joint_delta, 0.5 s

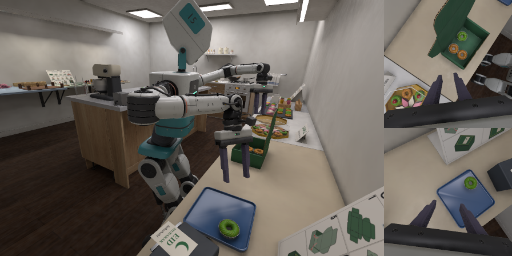R joints 103 77 -103 123 74 -91 100, 410 -406 923, 19 -26 -95, -81 -58 0, 73. L joints 112 37 -100 85 112 -84 -14, 525 153 1032, 6 -20 -98, -88 -47 4, 35. Torso joints 336. Base. Camera 374 -955 1290, -22 91 -34, 97 25 4

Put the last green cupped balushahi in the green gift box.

R497621450384454568397500 L499501499502499502500500 T502 B500500500
